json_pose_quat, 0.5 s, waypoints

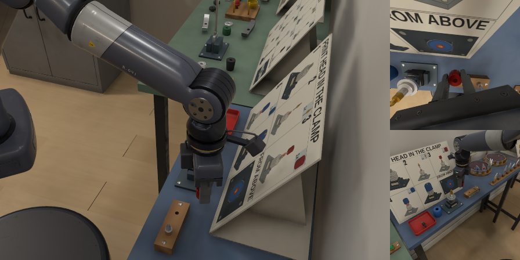R 460 -417 79, 0 -1 -100, -35 -94 1, 27. Camera 231 -827 638, 34 68 -65, 91 -42 3
{"arm": {"position": [0.460, -0.417, 0.079], "rotation": [0.003, 0.984, -0.178, 0.002], "gripper": 0.027}}

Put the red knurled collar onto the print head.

{"arm": {"position": [0.479, -0.368, 0.132], "rotation": [0.003, 1.000, 0.019, 0.001], "gripper": 0.001}}
